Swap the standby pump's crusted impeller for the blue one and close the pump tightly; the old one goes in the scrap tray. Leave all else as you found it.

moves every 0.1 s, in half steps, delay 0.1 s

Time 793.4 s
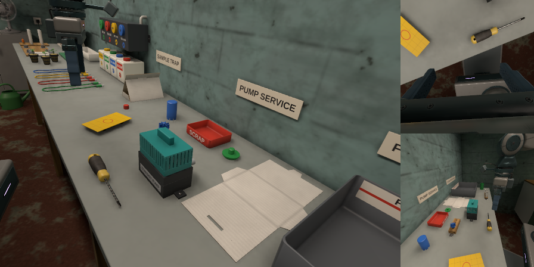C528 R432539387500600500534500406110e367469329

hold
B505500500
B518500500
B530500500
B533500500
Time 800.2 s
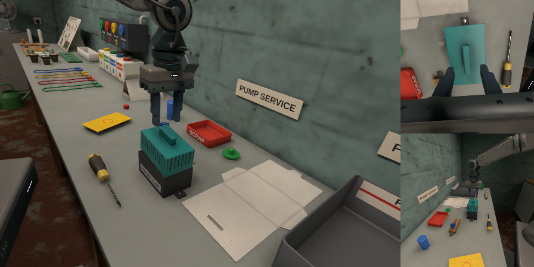C528 R487559372500600500421500438044e408475345

R502548497
R500534500
R498516499
R500506500
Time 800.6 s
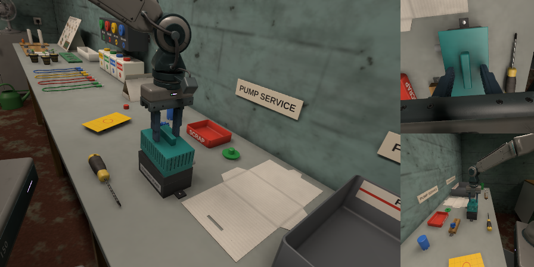C528 R487567372500600500421500439043e410475346

hold
R500504500500500500460
R500504500500500500460
R502504501500500500471
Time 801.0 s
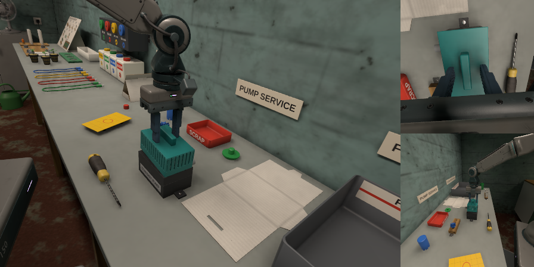C528 R487567372500600500421500438015e410475346

hold
hold
hold
R498490499
R500470500
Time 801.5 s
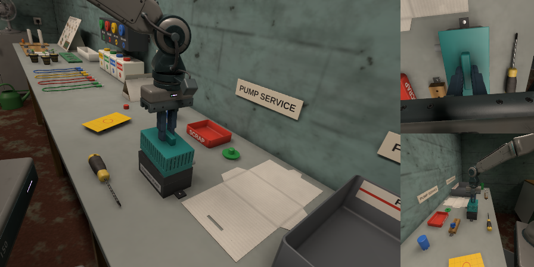C528 R487567372500600500421500438013e410475346

R501440498
R500422496
R502428485
R506448469
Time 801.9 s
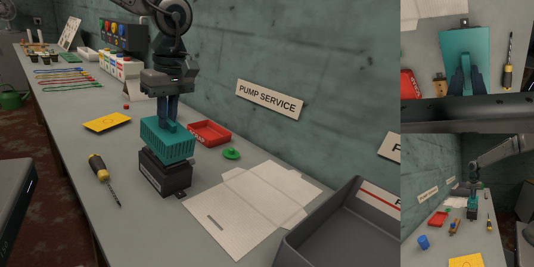C528 R488555371500600500421500438013e406474344

R511476442500498500500
R514502420
R517518403
R518528397
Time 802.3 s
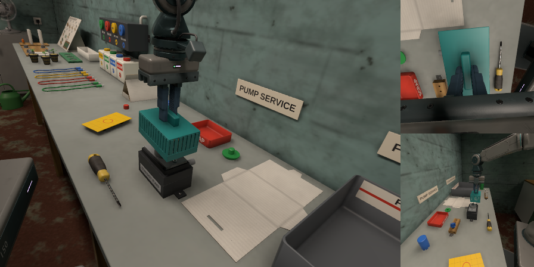C528 R490551358500600501422500438013e406473340

R517538399500498500500
R515548407
R513562426
R509572449498500499500
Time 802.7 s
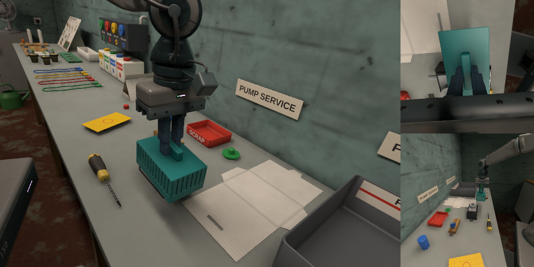C528 R494560337500600501422500437013e411475337

R506582466
R504584477
R503576488
R500560496
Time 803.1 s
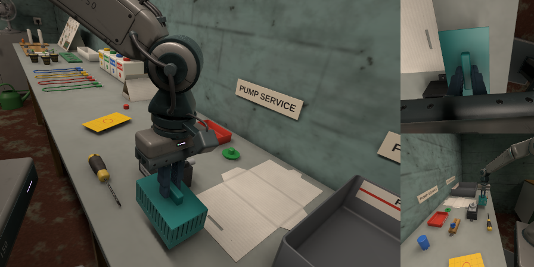C528 R495578330500600500422500437013e419478337

R498534499
hold
hold
hold
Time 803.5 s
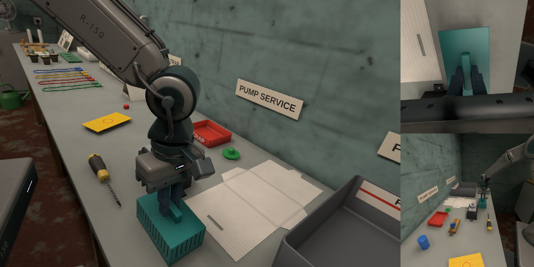C528 R495583330501600499422500437013e420479338

R498504503498500499500
R497508505496500495500
R494508506494498494500
R494508506494498494500
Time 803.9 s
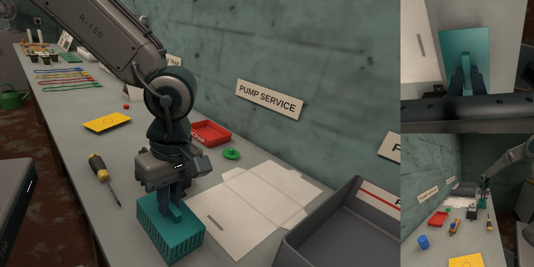C528 R495584331503600496422500437013e419478339

hold
hold
hold
R499502502500500500531
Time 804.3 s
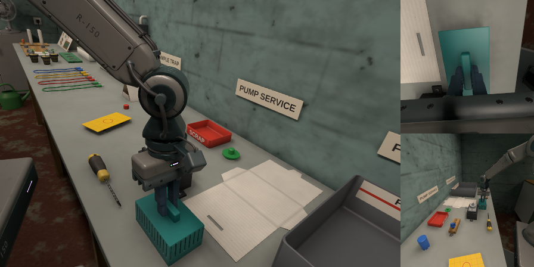C528 R494585331506600494423500436013e418478339

hold
R500502500
hold
R499488502
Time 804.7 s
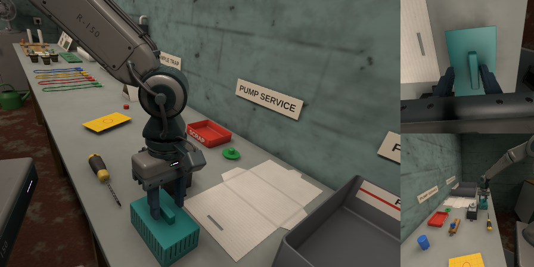C528 R494585331506600494423500436044e418478339

R495460504
R487446511
R475458520502502501500
R458484536
